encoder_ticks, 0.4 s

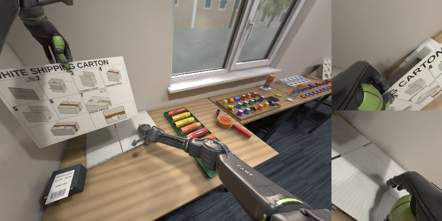R joints 60 1 -85 56 20 -34 54, 619 113 25, 26 13 -96, 84 47 29, 96, tips 14 -18 119, 21 104 125, 4 106 125, -12 107 121, -28 104 102. L joints 116 28 -68 39 67 -111 23, 577 331 509, -27 -9 -96, -91 -29 28, 0, tips 15 -38 123, 20 -50 125, 4 -49 124, -12 -48 122, -27 -48 109. Torso joints 435. Base. Head -5 38. Camera 111 -5 637, 79 -7 -62, -8 -100 0
2731,2059,1086,2686,2273,1656,2661,96,14,-18,119,21,104,125,4,106,125,-12,107,121,-28,104,102,3368,2368,1274,2489,2809,790,2312,0,15,-38,123,20,-50,125,4,-49,124,-12,-48,122,-27,-48,109,435,0,0,2048,1995,2478

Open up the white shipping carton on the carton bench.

2746,2072,1091,2723,2287,1630,2654,96,14,-17,120,21,106,124,4,106,125,-12,107,121,-28,105,103,3372,2363,1270,2477,2810,792,2306,0,18,-70,106,19,-25,110,5,-45,122,-12,-45,121,-28,-49,109,416,0,0,2048,1994,2478
